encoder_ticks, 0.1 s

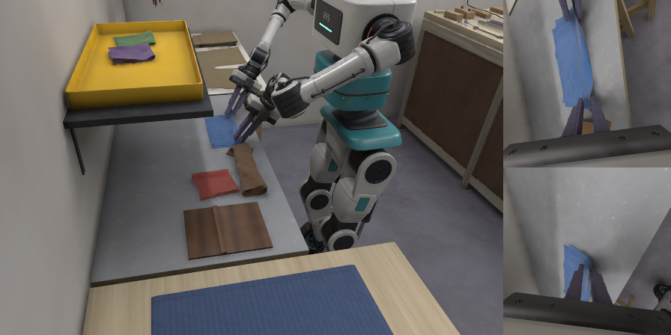R joints 40 82 -86 120 -154 18 -21, 403 -284 24, 54 36 -76, -82 2 -57, 17. L joints 64 2 -109 101 25 -83 20, 405 -79 23, 56 -12 -82, -82 1 -57, 17. Torso joints 404. Base. Camera 657 1172 756, -19 -80 -56, -97 22 1
2500,2981,1067,3410,294,2252,1806,17,2780,2073,812,3203,2332,1104,2275,17,404,0,0,2048

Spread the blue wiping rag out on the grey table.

2515,2984,1058,3422,336,2275,1780,17,2779,2078,820,3212,2348,1103,2271,17,404,0,0,2048
